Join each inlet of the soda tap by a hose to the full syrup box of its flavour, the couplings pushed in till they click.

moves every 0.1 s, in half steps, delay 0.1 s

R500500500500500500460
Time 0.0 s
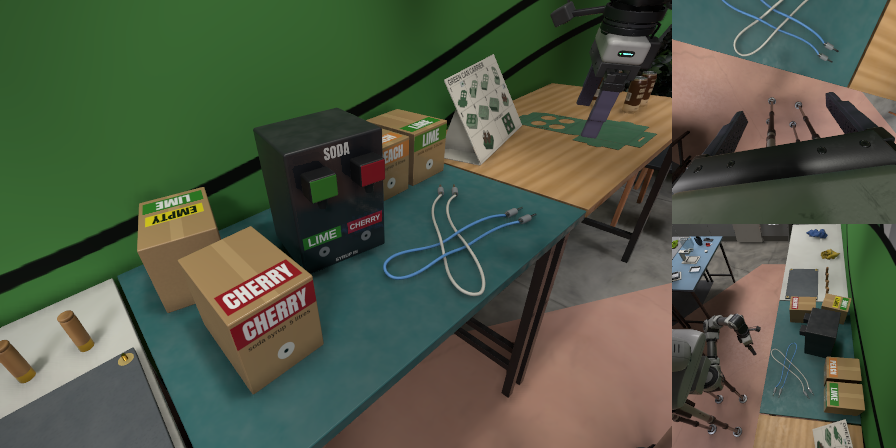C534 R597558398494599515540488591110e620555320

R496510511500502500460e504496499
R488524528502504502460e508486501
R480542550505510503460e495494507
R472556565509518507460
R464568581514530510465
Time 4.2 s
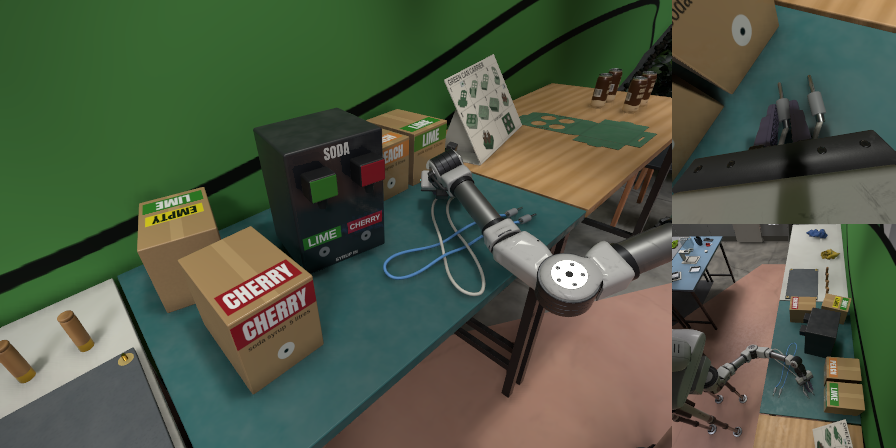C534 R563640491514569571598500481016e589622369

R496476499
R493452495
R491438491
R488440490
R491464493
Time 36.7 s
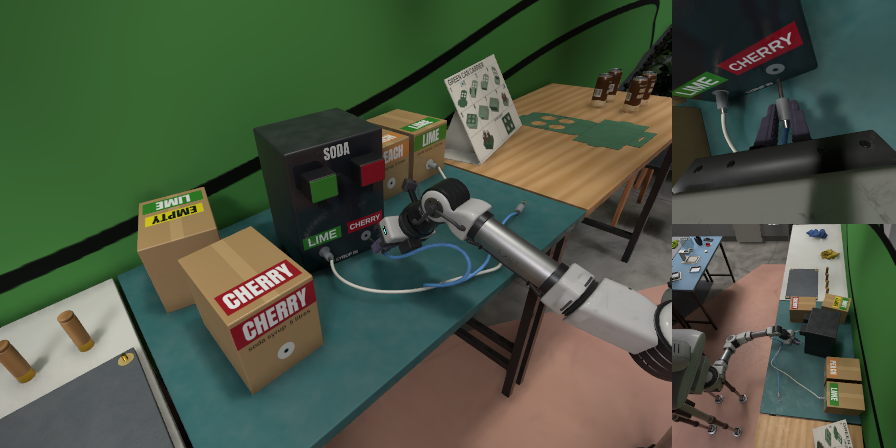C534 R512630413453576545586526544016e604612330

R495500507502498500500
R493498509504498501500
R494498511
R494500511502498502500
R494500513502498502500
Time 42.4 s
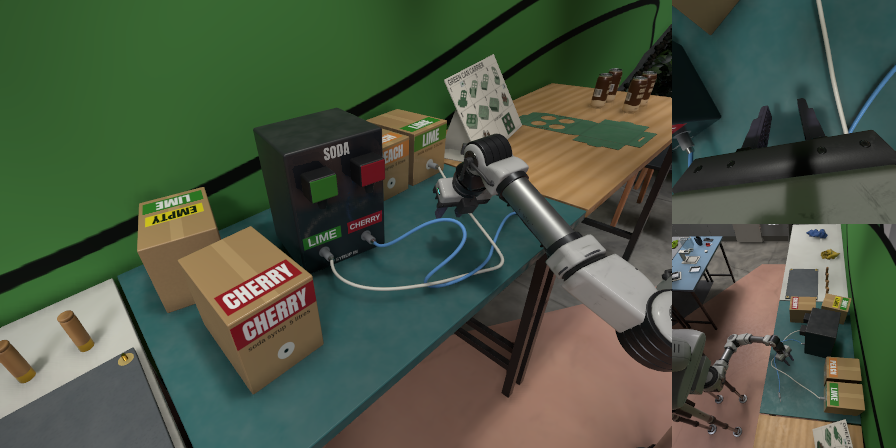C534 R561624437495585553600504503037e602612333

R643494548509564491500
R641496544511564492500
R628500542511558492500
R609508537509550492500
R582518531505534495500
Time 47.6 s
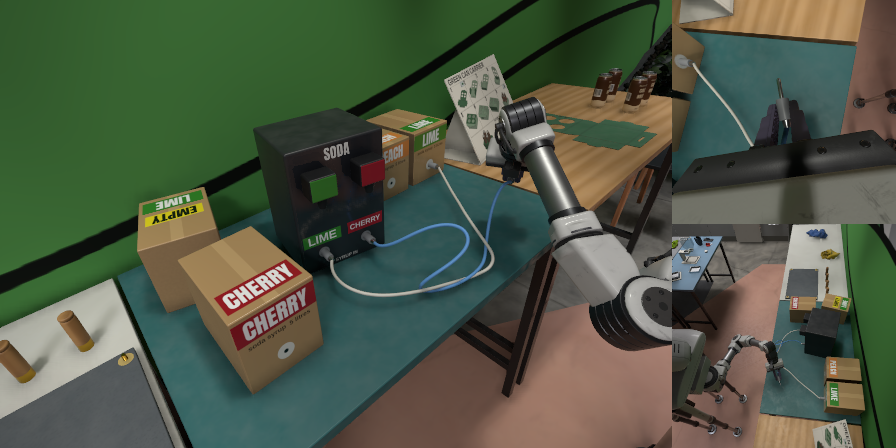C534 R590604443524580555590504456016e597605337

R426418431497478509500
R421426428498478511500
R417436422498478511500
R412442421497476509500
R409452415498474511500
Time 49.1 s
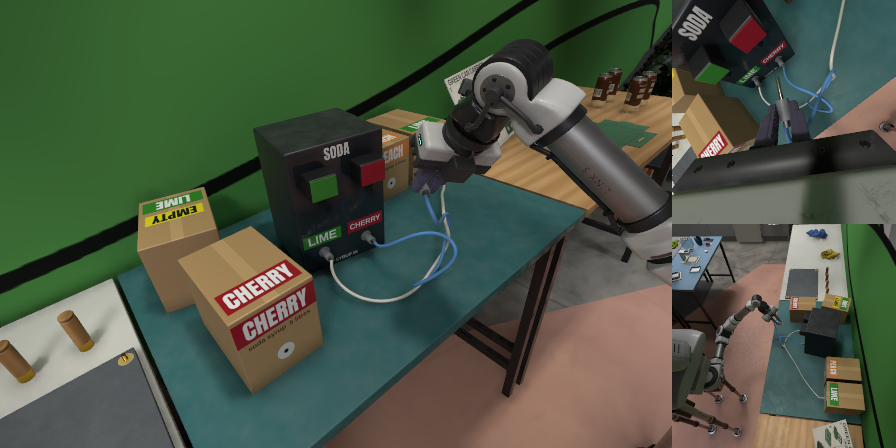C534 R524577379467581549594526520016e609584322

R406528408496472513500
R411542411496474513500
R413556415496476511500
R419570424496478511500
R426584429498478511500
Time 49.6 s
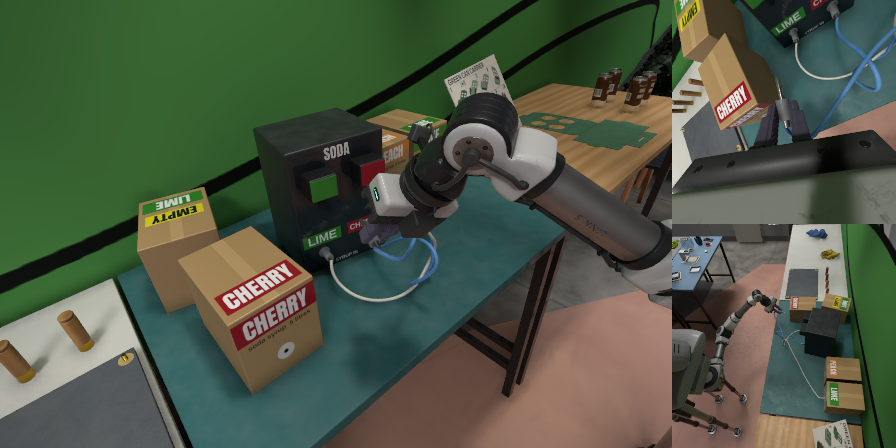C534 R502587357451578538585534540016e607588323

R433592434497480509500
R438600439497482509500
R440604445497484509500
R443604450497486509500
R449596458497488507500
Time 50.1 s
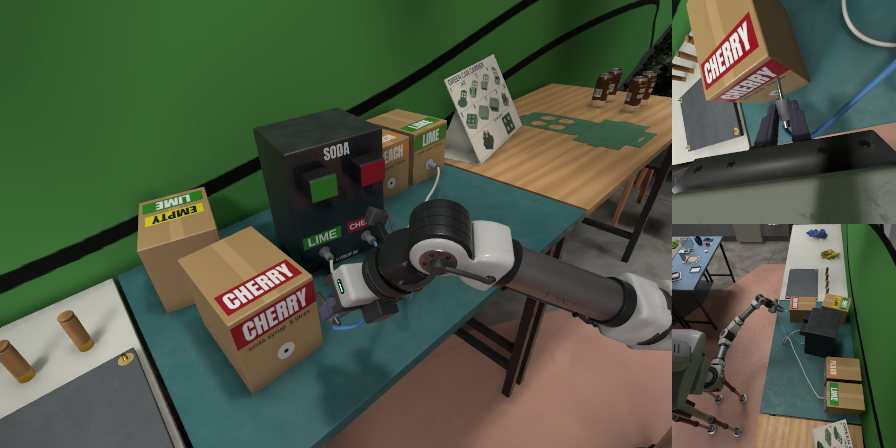C534 R486612343441575528575539553016e605598325

R456586465497490507500
R465566473499492504500
R473548482499494504500
R484526490
hold
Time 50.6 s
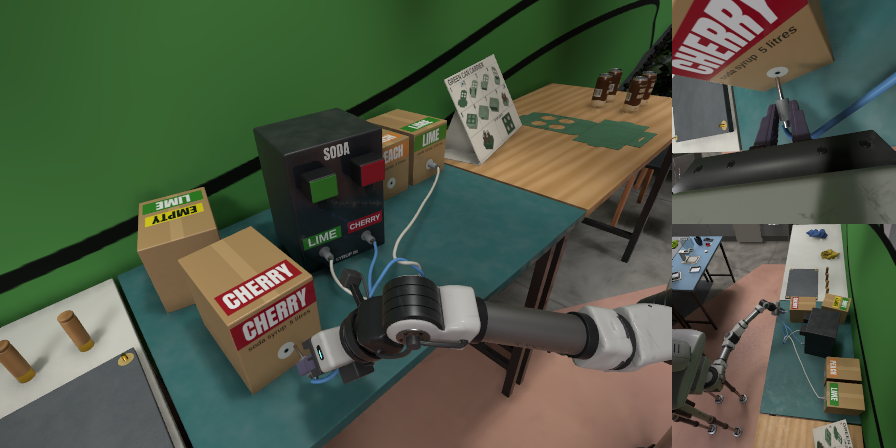C534 R477629336436573523569542558016e603603329

hold
hold
hold
R506502489492498499500e509504492
R515502481482494499500e514506484
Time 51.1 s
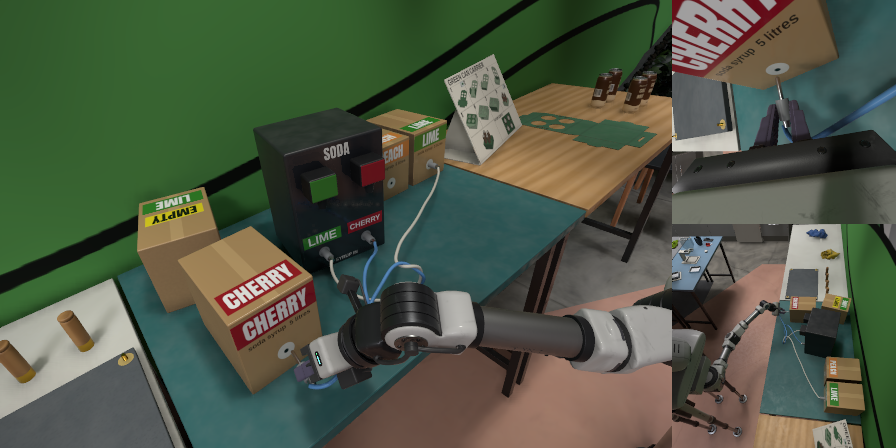C534 R477630336436574521569544558016e603604329

R514502484474490500500
R503500495470490503500
R491502508474492504500
R488502514480496503500
R490502512490498502500
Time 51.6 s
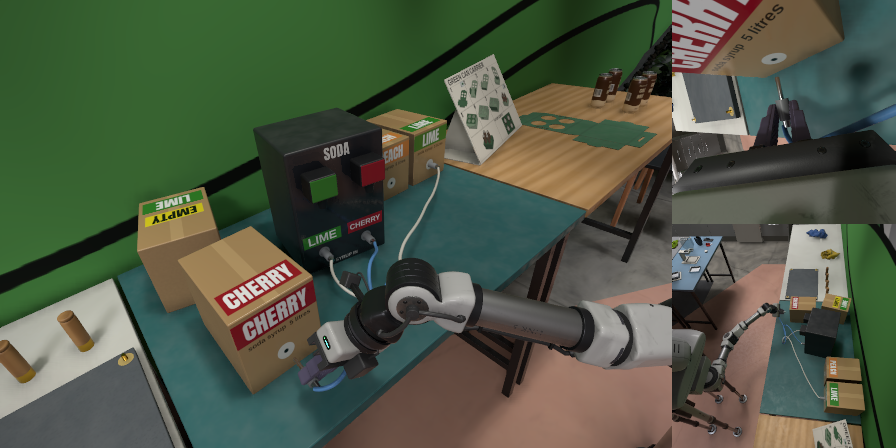C534 R477630335434575500564556553016e604603327

hold
R498500502
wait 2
R498500502
R495500507500502500500
R492500511
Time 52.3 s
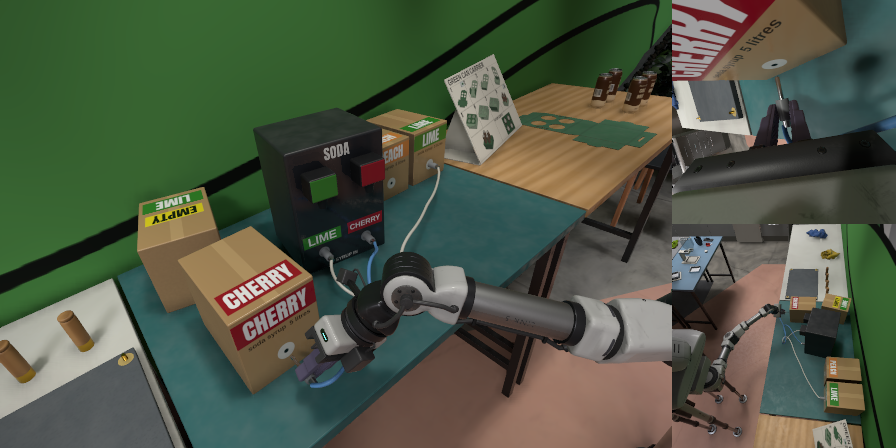C534 R477630335434575498563557552016e603603328

R492502511
R491502509500504500500
R492500511
R490498514
R492500513
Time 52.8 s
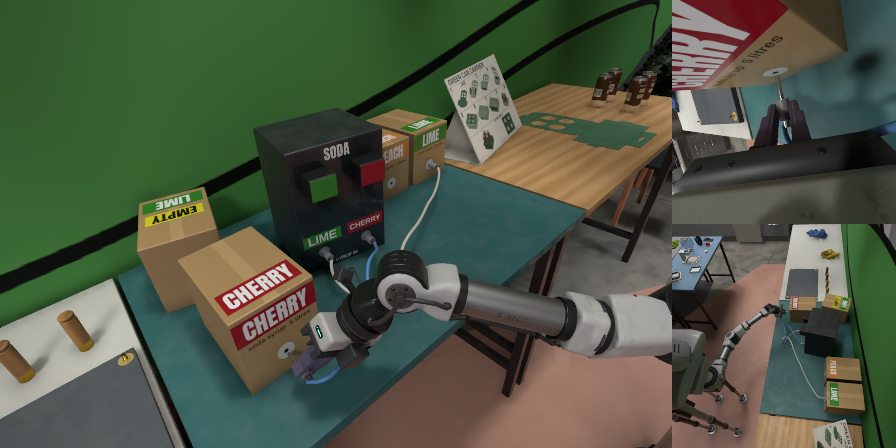C534 R475630338434575499564557551016e602602330

R492500511
R492500511
R490500514
R490500514
R492500511
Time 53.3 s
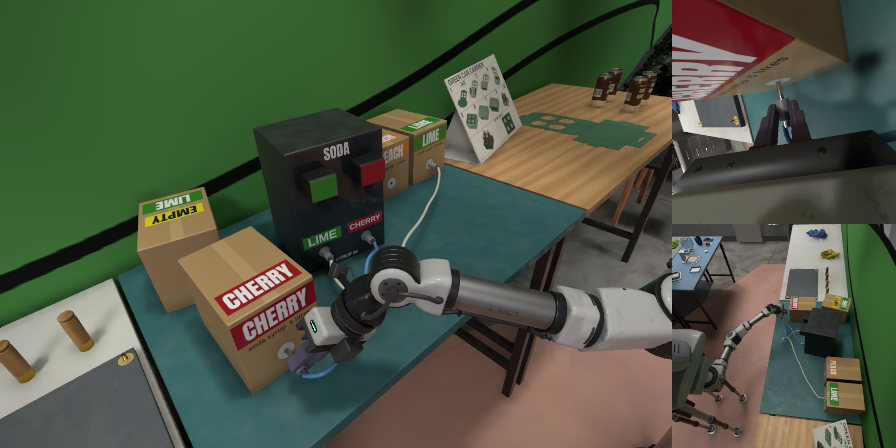C534 R473630340434575499564557551016e600602333

R490500514
R488500516
R485500519
R483500521
R485500519
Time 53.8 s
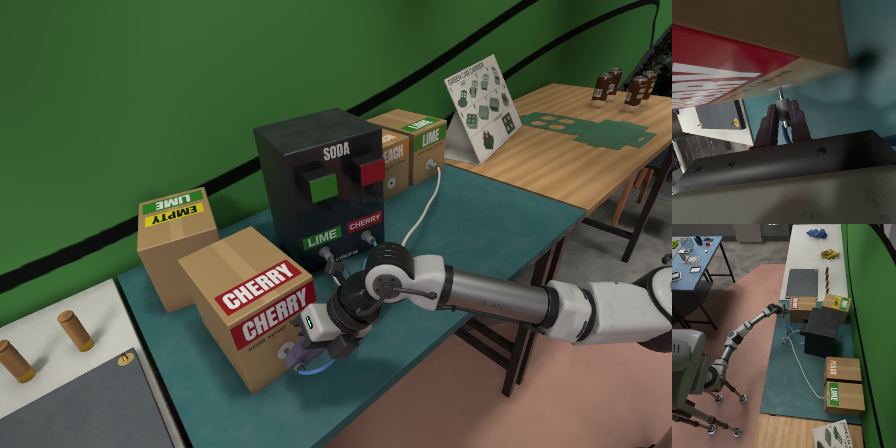C534 R472630342435576498564557551016e598601335

R483500521
R479500524
R478500528
R477500530
R473500533
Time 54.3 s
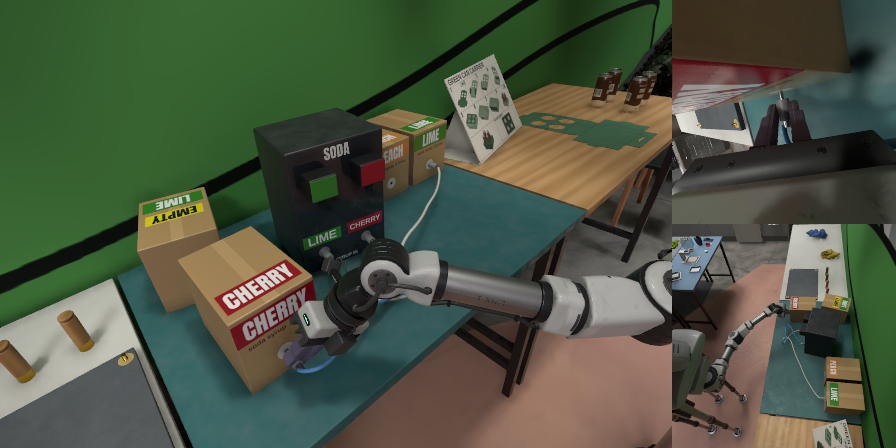C534 R471630342436577497565556552016e597600336

hold
hold
R488500516
R492500513
R495500509
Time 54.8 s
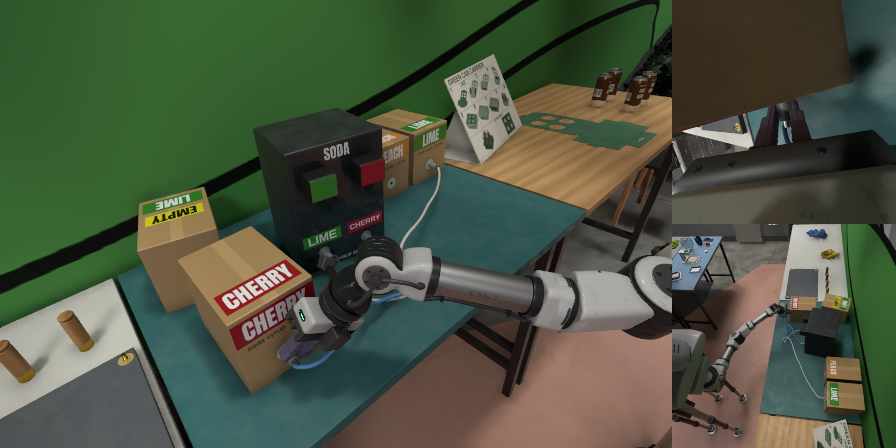C534 R469630344435576497564557551016e596599338

R499500506
R500500502
R502500500
hold
hold
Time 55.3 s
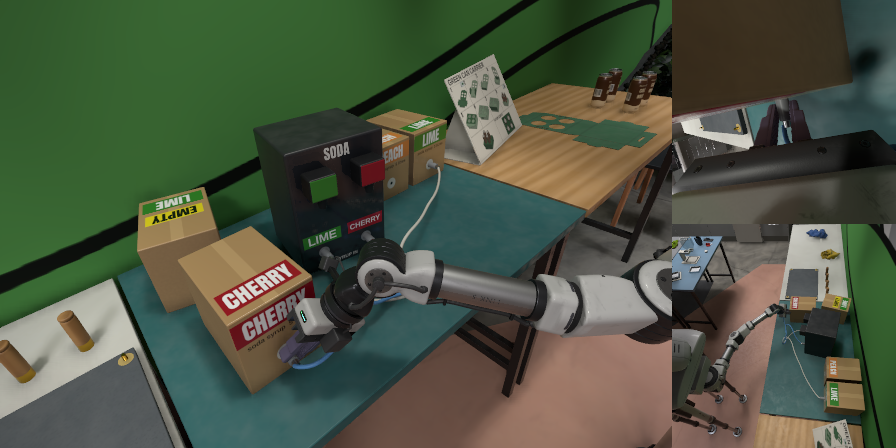C534 R469630344434575498564557551016e597600337

R502500500500502500522
hold
R504500499
hold
R501500504
hold
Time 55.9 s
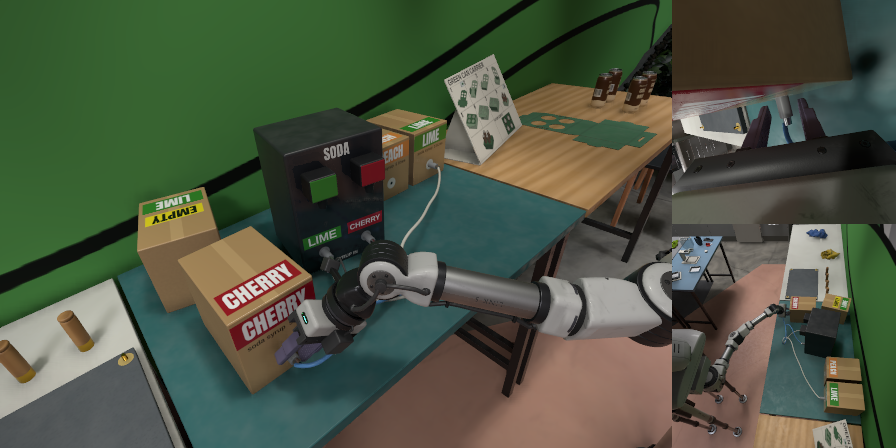C534 R470630343434575499564557551038e597600336

R506492501
R524476498
R542452499504498497500
R553428504511492494500
R556408507518488487500
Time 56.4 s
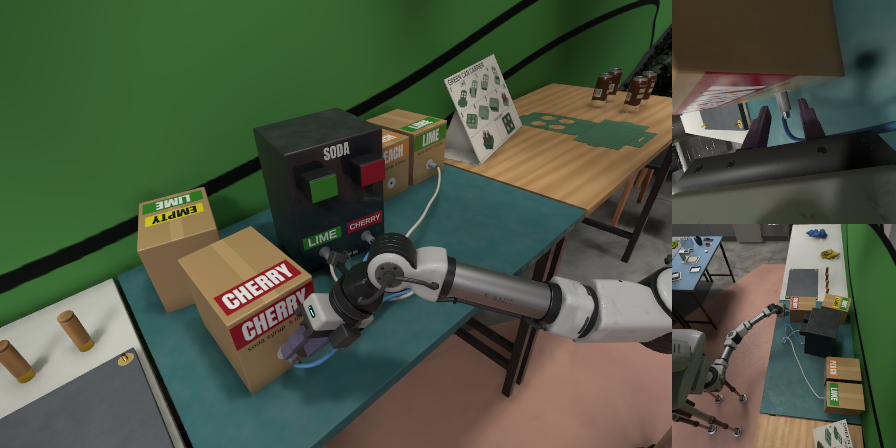C534 R475624344434576499564556552038e601598330

R560396507527482479500
R560392507531478477500
R557398503529478477500
R549414502523484482500
R537432502514490488500
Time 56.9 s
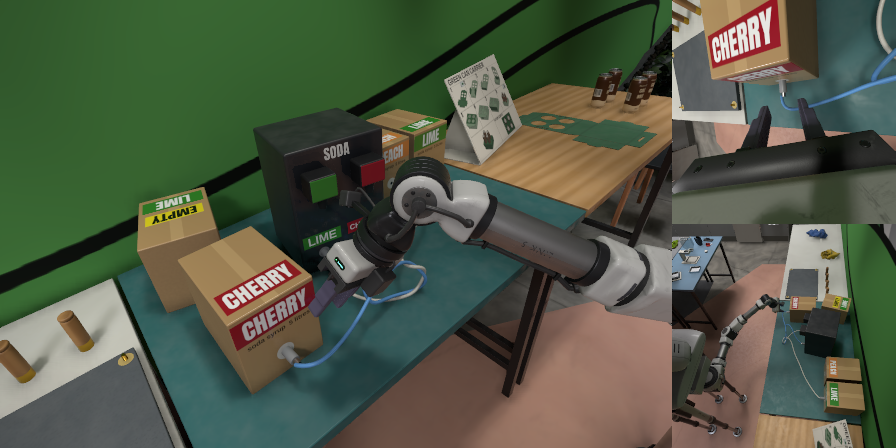C534 R490599345447584508561532572038e603584328

R525456502507494493500
R512478502
hold
hold
hold
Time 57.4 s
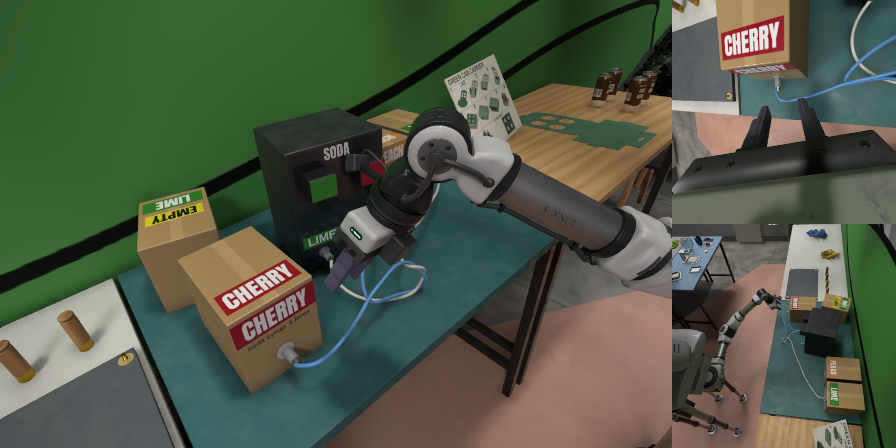C534 R494591346450586510560526576038e603581328

hold
hold
hold
hold
hold
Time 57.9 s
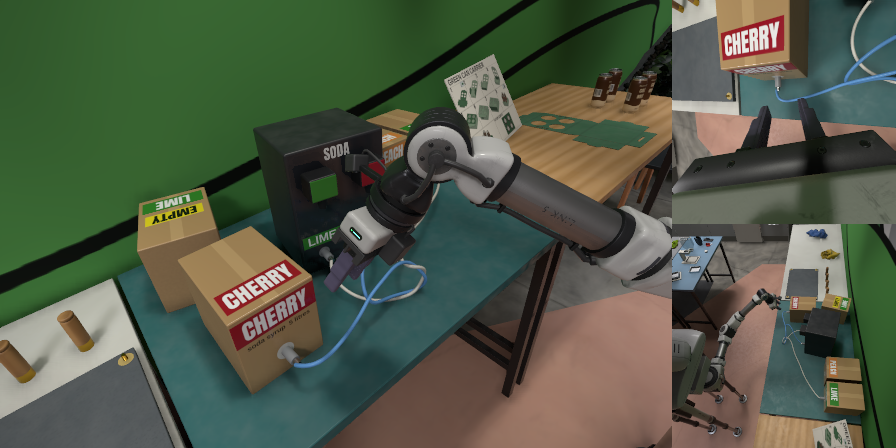C534 R494591346450586510560526576038e603581328

hold
hold
hold
hold
hold
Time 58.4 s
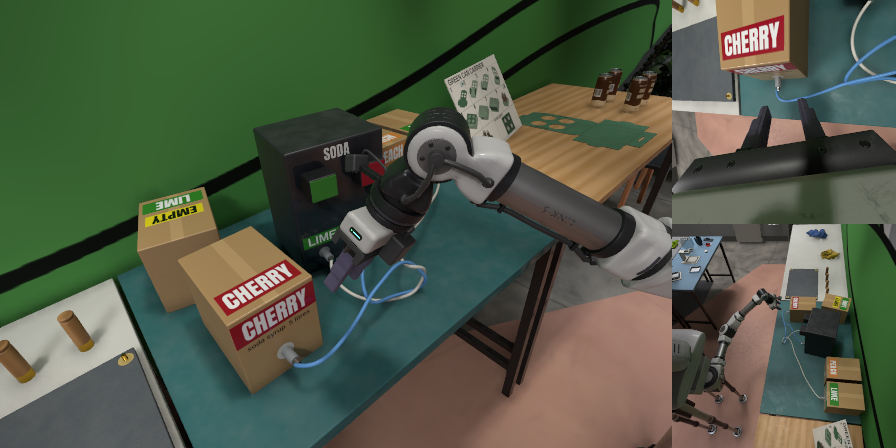C534 R494591346450586510560526576038e603581328

done
